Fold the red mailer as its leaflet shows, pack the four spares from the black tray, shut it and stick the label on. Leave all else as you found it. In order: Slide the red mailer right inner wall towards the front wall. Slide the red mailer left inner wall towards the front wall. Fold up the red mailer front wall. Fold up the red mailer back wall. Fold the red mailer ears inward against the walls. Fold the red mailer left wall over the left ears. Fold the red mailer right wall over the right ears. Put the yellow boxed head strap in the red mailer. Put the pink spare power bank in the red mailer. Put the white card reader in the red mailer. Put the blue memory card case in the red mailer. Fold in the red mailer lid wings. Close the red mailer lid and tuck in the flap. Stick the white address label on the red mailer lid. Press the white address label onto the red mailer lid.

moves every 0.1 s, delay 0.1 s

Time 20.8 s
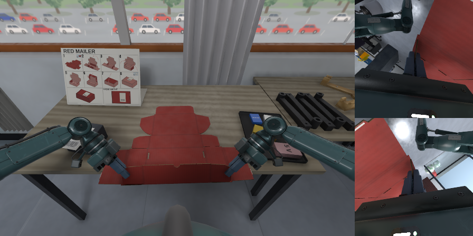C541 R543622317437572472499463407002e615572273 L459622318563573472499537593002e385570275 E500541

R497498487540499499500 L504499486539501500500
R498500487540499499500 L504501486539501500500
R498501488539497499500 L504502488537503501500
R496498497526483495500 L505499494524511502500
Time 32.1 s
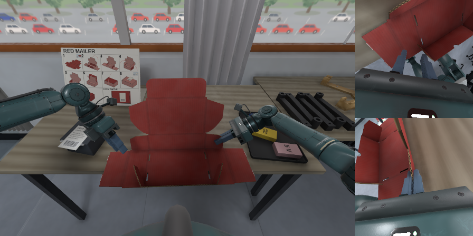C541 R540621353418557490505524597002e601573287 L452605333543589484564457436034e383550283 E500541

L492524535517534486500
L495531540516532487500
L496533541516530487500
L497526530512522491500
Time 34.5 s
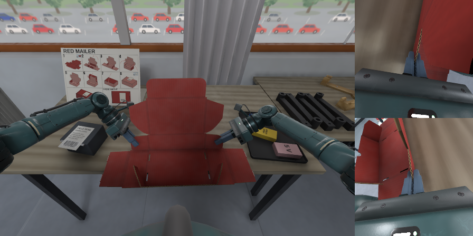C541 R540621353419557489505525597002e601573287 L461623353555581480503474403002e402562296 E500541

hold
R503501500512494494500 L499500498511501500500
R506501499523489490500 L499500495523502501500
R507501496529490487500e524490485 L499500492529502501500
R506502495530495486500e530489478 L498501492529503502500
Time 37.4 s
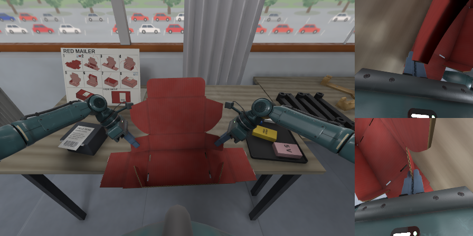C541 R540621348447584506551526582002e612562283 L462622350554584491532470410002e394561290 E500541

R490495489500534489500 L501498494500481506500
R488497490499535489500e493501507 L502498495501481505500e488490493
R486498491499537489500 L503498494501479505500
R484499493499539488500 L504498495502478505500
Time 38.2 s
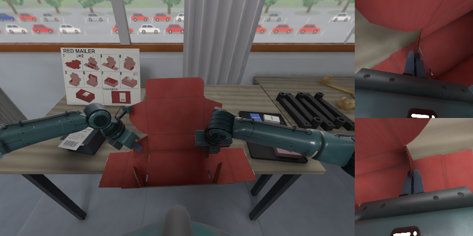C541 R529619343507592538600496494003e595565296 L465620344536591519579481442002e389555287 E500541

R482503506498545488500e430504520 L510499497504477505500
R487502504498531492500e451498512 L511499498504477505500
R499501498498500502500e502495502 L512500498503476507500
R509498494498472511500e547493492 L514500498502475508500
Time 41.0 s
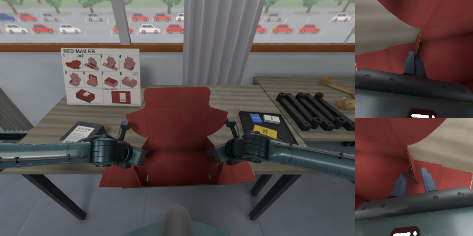C541 R536620340473581552590503543040e616563277 L468621340524580555592499462002e388555286 E500541

R506476482470515517535
R502484487462519521500
R501486489460520521500
R502486488460519521500
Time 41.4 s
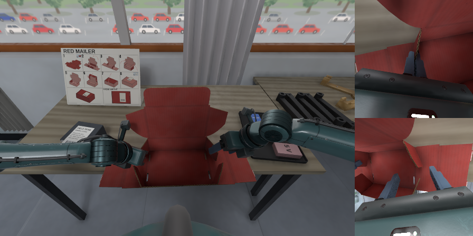C541 R539609331460589521592539511081e621556275 L468621340524580555592499462002e388555286 E500541

R502486488460519522500e501499499
R501487488460519522500
R501487488461520522500
R497491489461520522500
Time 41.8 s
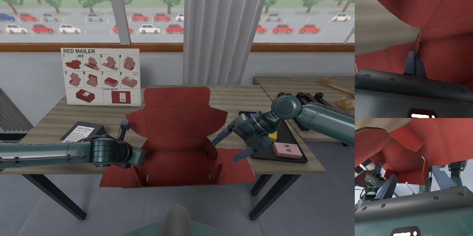C541 R539603327438578491575556465084e621556274 L468621340524580555592499462002e388555286 E500541

R491495492462520523500
R483500496462521524500
R477504499463521524500
R474507500464521524500
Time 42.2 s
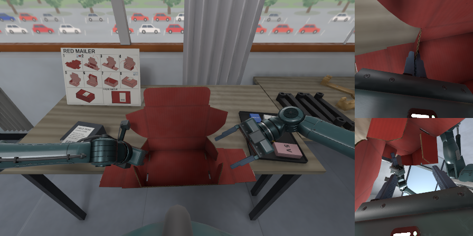C541 R535601323410538480535537414084e620566270 L468621340524580555592499462002e387555286 E500541

R473509500464522524500e487545478
R481507501473517518500e487541476
R492503500487509509500e493522485
R498500501
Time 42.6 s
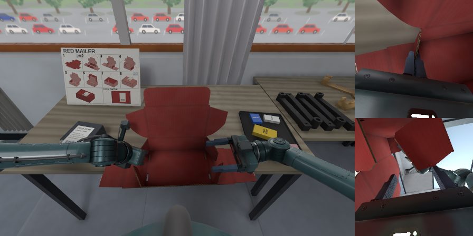C541 R525604324400504497503501400084e615580263 L468621340524580555592499462002e388555286 E500541

R499500500500500500500
R500500500
R499504498
R496511496e494510496
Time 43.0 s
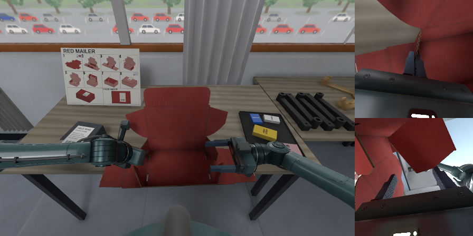C541 R525604324400503497503500400084e615580263 L468621340524580555592499462002e388555286 E500541

R495514497e491514495
R498511499e492512496
R500506503e494508499
R499503506e493506502
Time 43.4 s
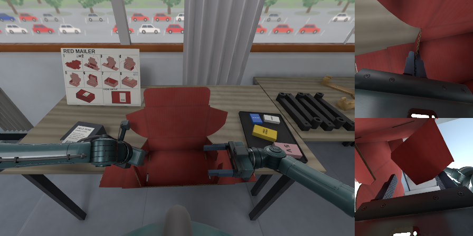C541 R524608323400503497503500400084e612585261 L468621340524580555592499462002e388555286 E500541

R499502509e492506505
R500502511e492506505
R500503511e491507505
R499504510e490507505
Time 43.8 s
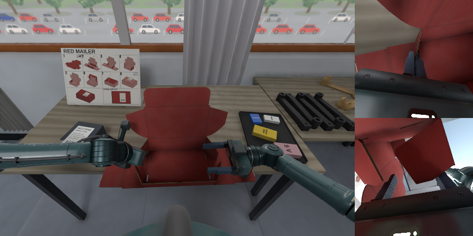C541 R524609326400503497503500400084e610587263 L468621340524580555592499462002e388555287 E500541

R499505510500500500500
R499505509500500500489
R500506507
R500507503
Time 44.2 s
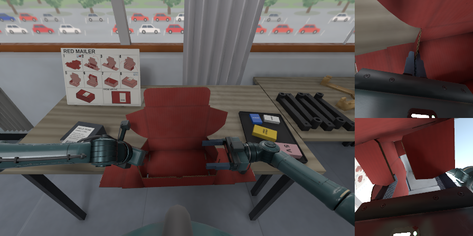C541 R524610331400503497503500400079e606589266 L468621340524580555592499462002e388555286 E500541

R500509500
R500510500
R500511500
hold
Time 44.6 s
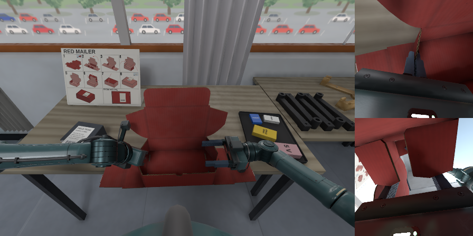C541 R523610331400503497503501400073e605590266 L468622341524579556592499462002e388555287 E500541

hold
R500510500 L500502500499500500520
R500509500 L499499498498499500540
L494485489494496497540
L489470481488492493540e483478487
L489470485480484485540e484476487
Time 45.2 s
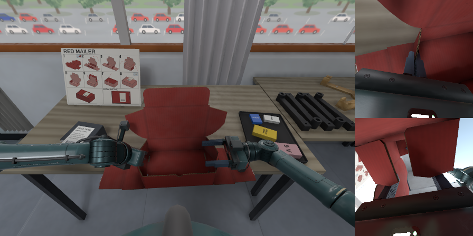C541 R523610331400503496504501400074e605589266 L467620338523581554593497464002e386554285 E500541

L491482492471477479540
L493491498467473476540
L494491499467473476540
L494492498467473477539
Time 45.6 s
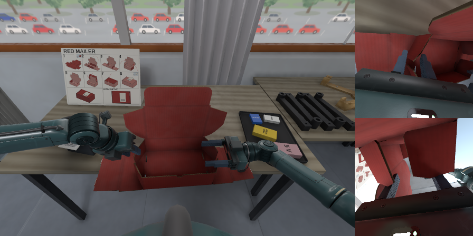C541 R523610331400503497503500400073e605590266 L463611334533589530594465500035e381547281 E500541

L494492498466473477500
L493493498466473476500
L494494498467474476500
L495499497467474477500
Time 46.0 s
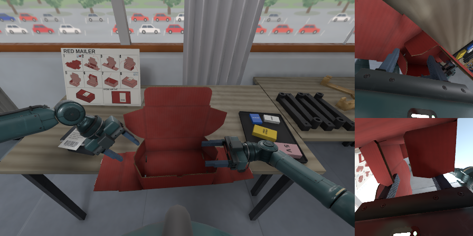C541 R523610331400503497503500400073e605590266 L460608333556583505568451555071e379548277 E500541

L496505497467474477500
L497513498468474477500
L499519498469474478500e500518492
L506521498473478481500e502519493
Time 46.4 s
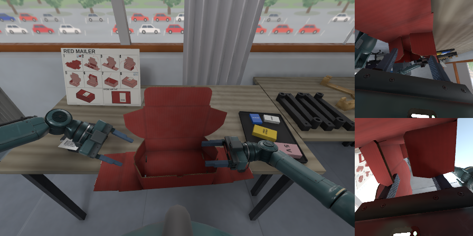C541 R523610331400503497503500400073e605590266 L458609332581559497524472593074e377555272 E500541

L514519499480484486500e506524496
L524512500489491492500e508524499
L529504501e509517504
L532500502
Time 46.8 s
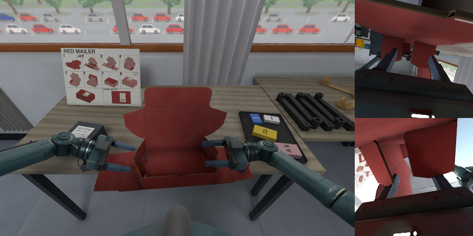C541 R523610331400503497503500400073e605590266 L464617331591540503497500600074e380565271 E500541

L531500502500500500536
L527500501
L523500500
L517500500
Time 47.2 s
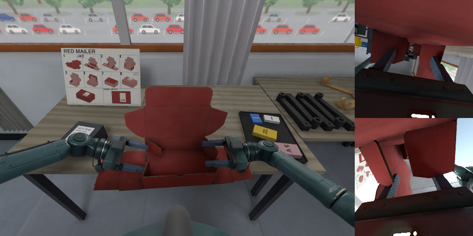C541 R524610331400503497503500400073e605590266 L476617332591540504496500600091e384568275 E500541

L512501500
L510501501
L510501501
L510500502
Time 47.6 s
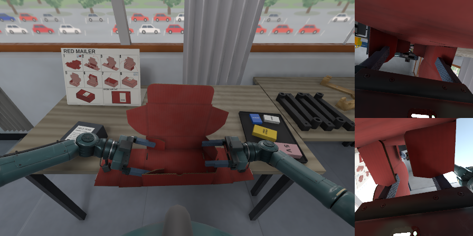C541 R523610331400503497503500400073e605590266 L481617332591540503497500600110e386569277 E500541

L509500501
L506500501
L503501501
hold
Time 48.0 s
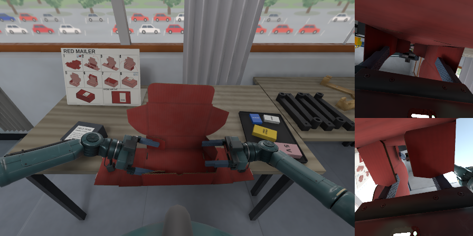C541 R523610331400503497503500400073e605590266 L484617332591540503497500600110e387569278 E500541

hold
L496501501500500500490
L493501500500500500490
L490501500500500501490
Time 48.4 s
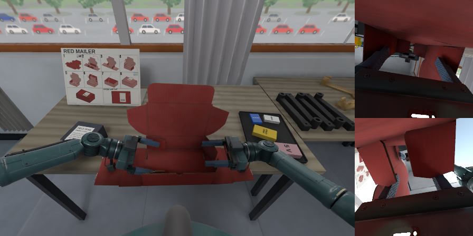C541 R523610331400503497503500400073e605590266 L483617332591540503497500600101e386569277 E500541

L490500500500500501460
L490500501500500500490
L490500501499500500490
R501508499 L487501500499500500490
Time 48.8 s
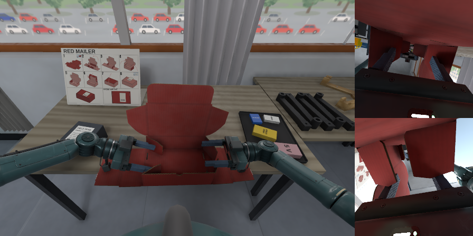C541 R523610331400503497503500400073e605590266 L479617332591541503497499600085e385568276 E500541

L483501500500500500490
L477501499500500500460
L474500499501500500460e490492490
L473500496509501502460
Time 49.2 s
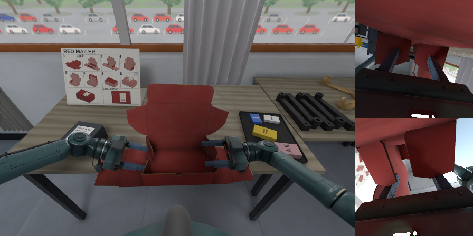C541 R523610331400503497503500400073e605590266 L471617332591541503497500600059e381566272 E500541

L476498492519502504460
L481497487528502505460
L485497485535503506463
L486497484538503507500
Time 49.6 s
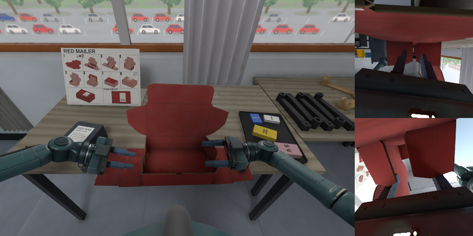C541 R523610331400503497503500400073e605590266 L461616328589543514500469595023e374562260 E500541

L484497484538503508500
L477499484536504507500
L469502485533506506500
L469503488528506505500
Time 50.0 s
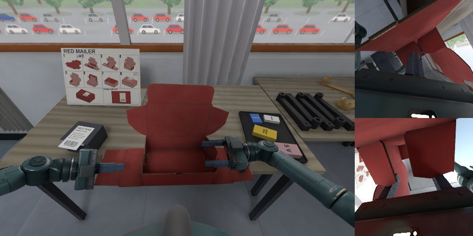C541 R523610331400503497503500400073e605590266 L453615321586540532510425565000e369557246 E500541

L474503491522506503500
L478504492518505503500
L478504492517504503500
L477505492517504503500
